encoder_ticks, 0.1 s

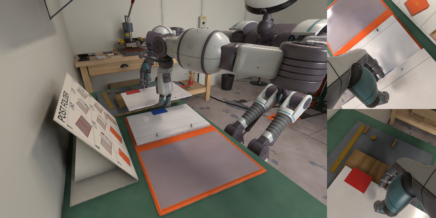R joints 135 63 -95 113 -97 85 -35, 737 -281 106, 23 55 -80, 8 -83 -55, 41, tips 21 28 153, 30 88 155, 6 90 155. L joints 128 26 -87 94 96 -91 151, 745 -73 104, -11 -65 -75, -9 -75 66, 40, tips 21 -28 153, 30 -90 156, 6 -88 155. Torso joints 286. Base. Camera 1053 632 434, -37 -81 -46, -90 44 -5
3587,2764,964,3335,940,3016,1646,41,21,28,153,30,88,155,6,90,155,3507,2339,1063,3120,3137,1012,3770,40,21,-28,153,30,-90,156,6,-88,155,286,0,0,2048

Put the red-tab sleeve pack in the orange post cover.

3586,2703,956,3338,944,3000,1707,26,22,27,153,31,81,154,6,73,150,3499,2393,1066,3141,3140,1018,3729,25,22,-28,154,30,-76,153,6,-82,153,286,0,0,2048
